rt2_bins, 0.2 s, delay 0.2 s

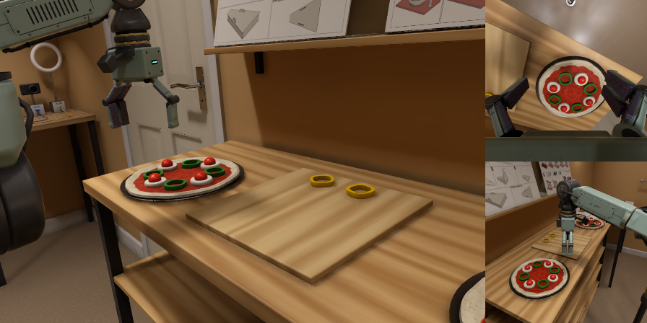R 448 381 157, 0 0 -100, -66 75 0, 120. Base. Camera 344 -388 300, 35 89 -29, 92 -38 -8

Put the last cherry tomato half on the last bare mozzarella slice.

1 128 128 128 128 128 128 0 128 128 128
